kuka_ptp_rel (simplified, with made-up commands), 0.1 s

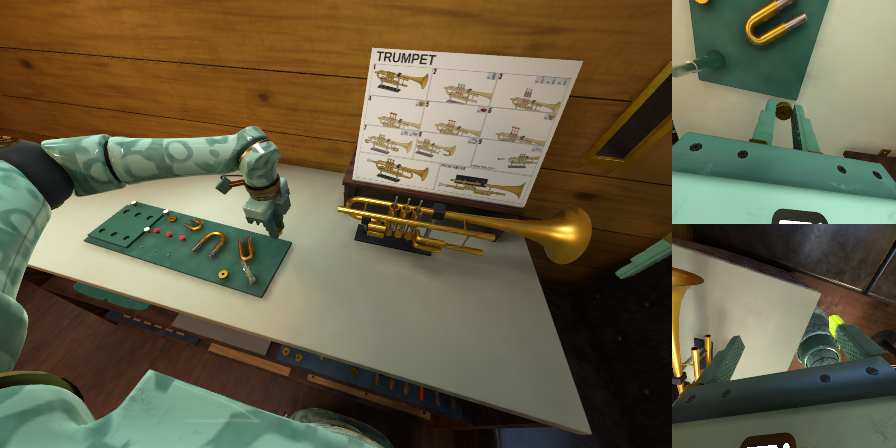R joints 90 79 -66 125 -130 134 -122, 360 -360 240, -1 0 -100, -87 -50 1, 110. L joints 91 52 -95 106 -126 97 -68, 469 258 87, 0 0 -100, 100 -4 1, 21. Torso joints 328. Base. Head 15 48. Camera 146 21 523, 65 17 -74, 26 -97 0

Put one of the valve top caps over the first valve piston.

R: PTP_REL {A1 0.03, A2 -0.03, A3 0.01, A4 0.04, A5 -0.02, A6 0.05, A7 0.04}
L: PTP_REL {A1 1.62, A2 -2.96, A3 0.53, A4 -0.98, A5 0.42, A6 2.13, A7 1.14}
L: GRIP(11.0)
